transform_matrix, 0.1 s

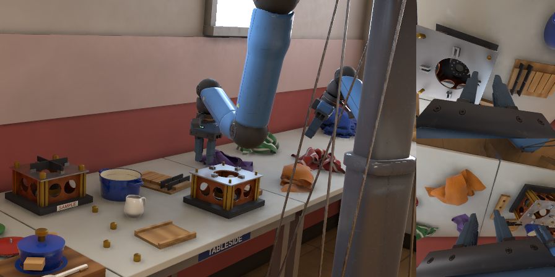R 417 -212 228, 32 28 -91, -67 74 0, 34. L 470 167 145, 0 0 -100, 87 49 0, 32. Base. Camera -1047 978 613, 86 -46 -23, -46 -89 7
right matrix: -0.675 -0.667 0.315 0.417 -0.606 0.745 0.280 -0.212 -0.422 -0.002 -0.907 0.228; gripper: 0.034
left matrix: -0.492 0.870 -0.003 0.470 0.870 0.492 -0.001 0.167 0.000 -0.003 -1.000 0.145; gripper: 0.032
base: 0.000 0.000 0.000

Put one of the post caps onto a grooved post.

right matrix: -0.674 -0.669 0.314 0.417 -0.607 0.744 0.280 -0.211 -0.421 -0.001 -0.907 0.229
left matrix: -0.622 0.783 -0.003 0.471 0.783 0.622 -0.002 0.219 0.000 -0.003 -1.000 0.142; gripper: 0.035
